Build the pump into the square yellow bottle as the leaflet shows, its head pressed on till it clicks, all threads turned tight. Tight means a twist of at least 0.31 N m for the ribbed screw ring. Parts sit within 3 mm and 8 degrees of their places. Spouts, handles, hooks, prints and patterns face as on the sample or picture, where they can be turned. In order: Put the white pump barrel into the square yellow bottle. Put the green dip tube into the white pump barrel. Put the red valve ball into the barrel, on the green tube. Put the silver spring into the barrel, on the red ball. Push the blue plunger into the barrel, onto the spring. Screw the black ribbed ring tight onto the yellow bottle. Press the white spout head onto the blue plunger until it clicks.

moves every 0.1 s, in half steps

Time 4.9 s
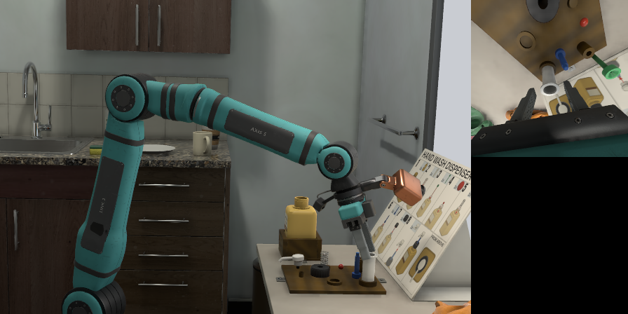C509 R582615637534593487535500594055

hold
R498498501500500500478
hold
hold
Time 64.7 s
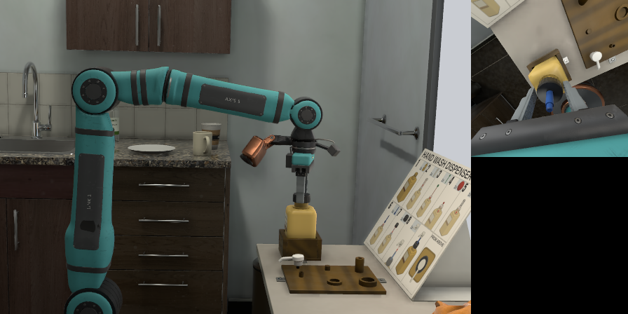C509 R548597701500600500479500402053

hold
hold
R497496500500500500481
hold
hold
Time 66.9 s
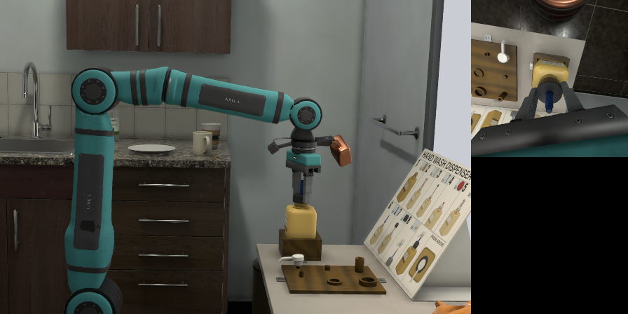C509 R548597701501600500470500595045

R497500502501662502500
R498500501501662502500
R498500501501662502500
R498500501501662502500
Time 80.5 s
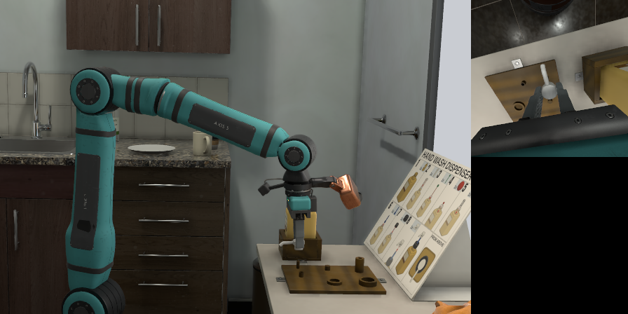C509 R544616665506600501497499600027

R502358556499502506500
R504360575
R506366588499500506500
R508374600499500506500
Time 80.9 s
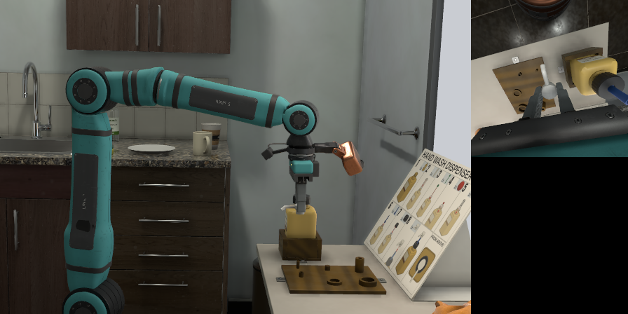C509 R545595676503600501498499600027

R509382608499502506500
R510394610499502506500
R509408608
R509434596
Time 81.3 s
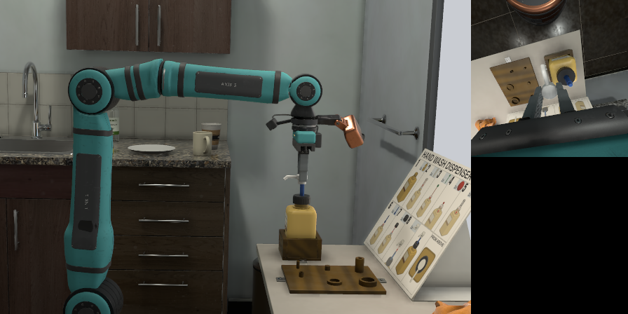C509 R547580692501600500499500600027

R505460579
R503486553
R501502532500500500500
hold
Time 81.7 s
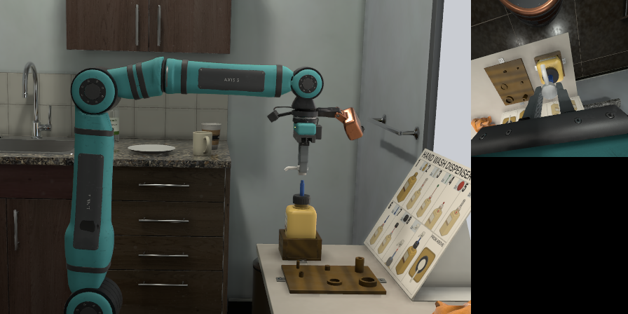C509 R548577700500600500499500600027

hold
hold
hold
R498502501502502499500
R500504503503504498500
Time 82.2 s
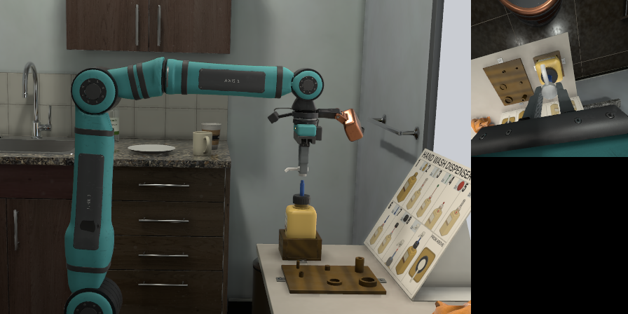C509 R548578701500600500499500600027

R500508503
R498512501
R498516501
R497520500
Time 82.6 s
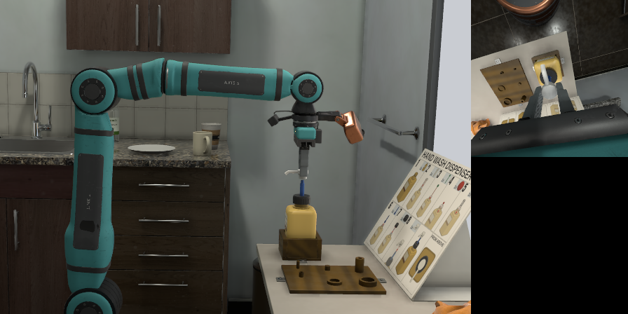C509 R549580701501600501500499600027

R497520500
R497520500
R497522502
R498528501
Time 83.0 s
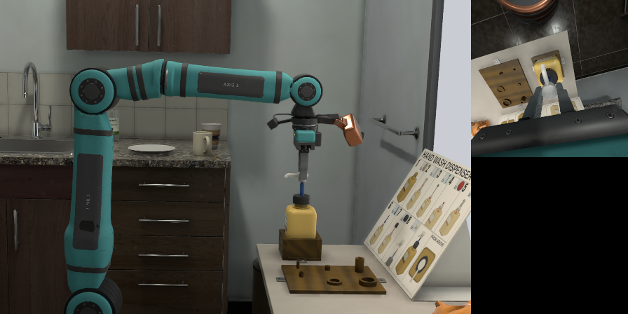C509 R548582701502600501501499600027

R498532501
R498534501
hold
hold
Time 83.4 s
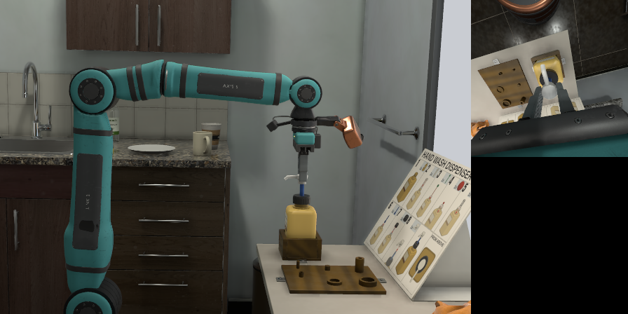C509 R548583701502600501501499600027

hold
R498514501
R498500501
R498492501
R498486501501500502500
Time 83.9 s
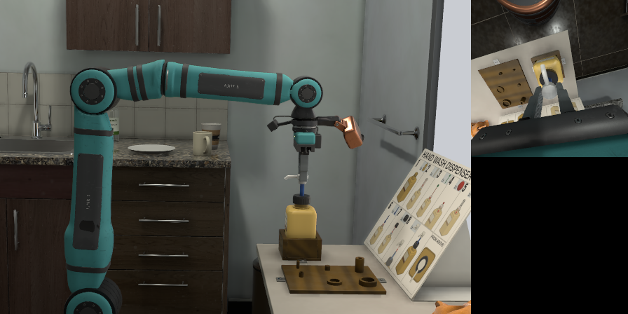C509 R549583701501600501501499600027

R497482500
R497480500
hold
hold
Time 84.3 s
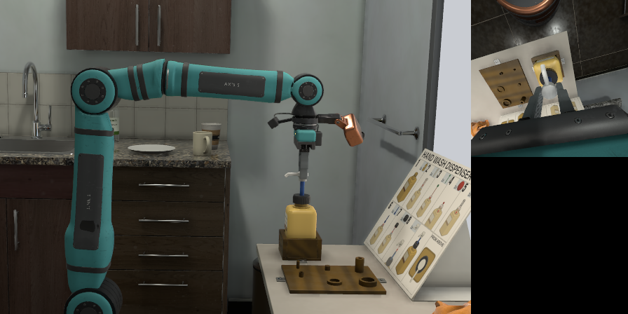C509 R549581701501600501501499600027

hold
hold
R497502500
R497508500
R497512500
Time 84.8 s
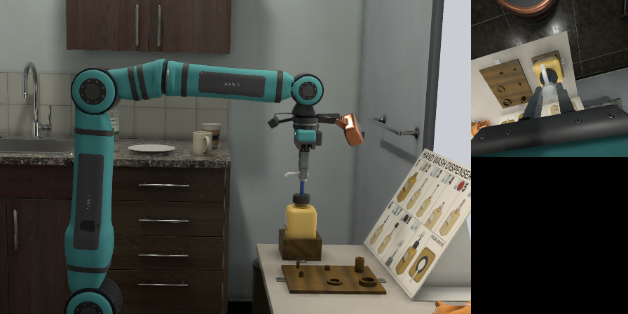C509 R549582701501600501501499600027

R497512502
R497508502
hold
hold
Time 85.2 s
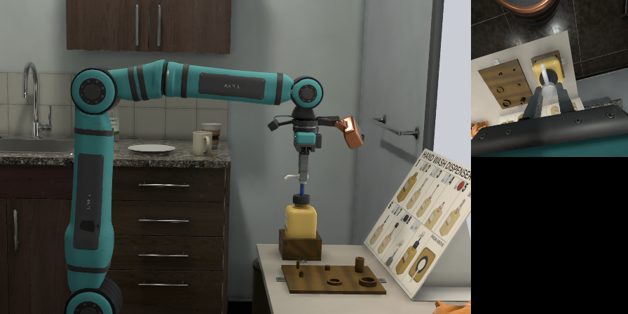C509 R549583701501600501501499600027

R497500500500500500538
hold
hold
hold
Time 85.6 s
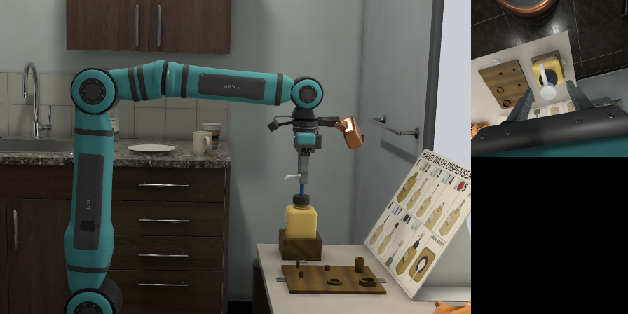C509 R549583701501600501501499600065

hold
hold
R498476501
R496452501500500497500
R490422500499500488500
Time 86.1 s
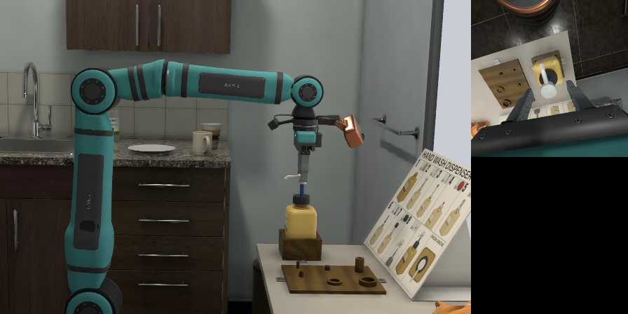C509 R549581701501600501501499600065

R480402500500500477500
R464402499499500468500
R452412499499500466500
R447434500497500470500
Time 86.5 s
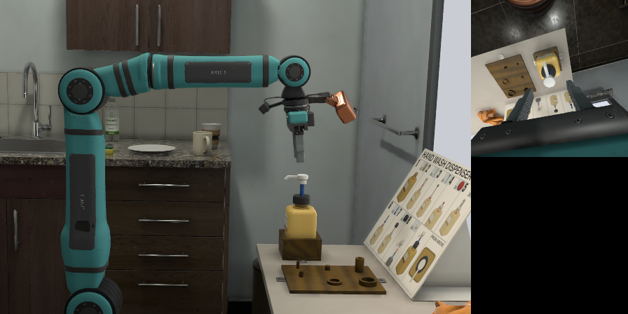C509 R545568701514599501500499600065

R453452501499500476500
R467472500
hold
hold
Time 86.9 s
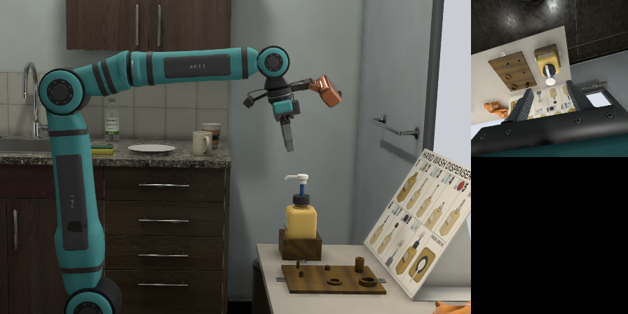C509 R539562701524597500500500600065

hold
hold
hold
hold
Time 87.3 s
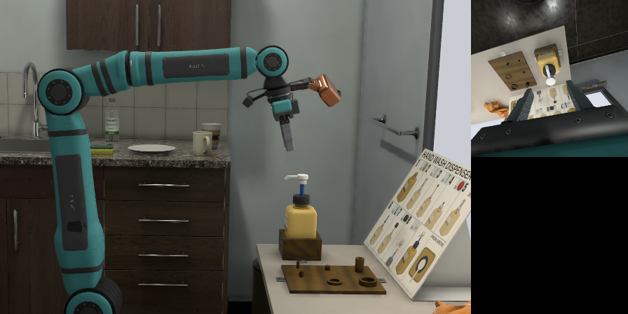C509 R539562701524597500500500600065

hold
hold
hold
hold
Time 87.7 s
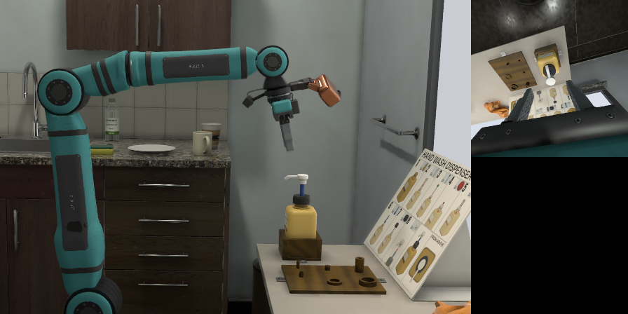C509 R539562701524597500500500600065

done
